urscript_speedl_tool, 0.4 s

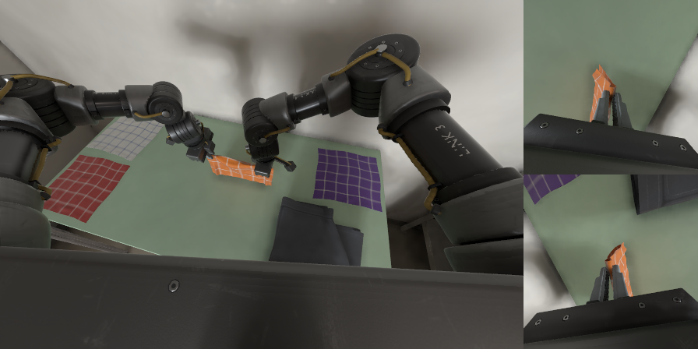R 22 562 382, 8 95 29, -26 31 -92, 9. L -199 561 442, 9 95 29, 25 -31 92, 9. Base. Head 3 58. Camera 1515, 0 85 53, 100 0 0

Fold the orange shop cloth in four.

speedl(in_tool([0.000, 0.000, 0.000, 0.00, 0.00, 0.00]), a=5) # right
rq_move(244) # right
speedl(in_tool([0.000, 0.000, 0.000, 0.00, 0.00, 0.00]), a=5) # left
rq_move(244) # left
set_base([0.000, 0.000, 0.000])
set_head([0.00, 0.00])
